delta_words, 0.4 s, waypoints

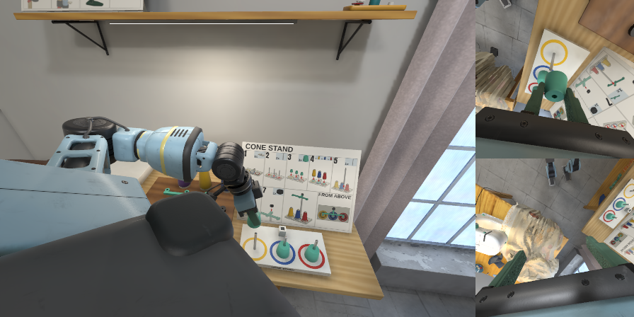R 381 139 2, 0 100 0, -61 0 80, 110. L 50 466 388, 34 94 2, -6 0 100, 36. Base. Head 53 34. Camera 637, 0 56 83, 100 0 0

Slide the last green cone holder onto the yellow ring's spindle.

R right 0 L right 7 down 21 near 14 cw 3 close 10 B500500500
